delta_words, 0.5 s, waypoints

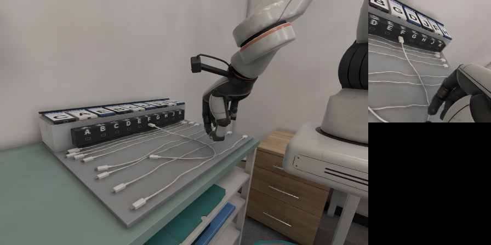R 89 176 488, -1 100 8, -16 -8 98, 3, tips 25 49 154, 25 85 156, 9 61 104, -14 57 93, -30 56 84. Base. Camera 254, 1 27 96, 100 -5 0

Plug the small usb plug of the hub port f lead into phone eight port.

R left 103 down 16 near 21 tipaway 2 cw 11 close 2t500503499i501496499m500501499r500501498l501500499 B500500500
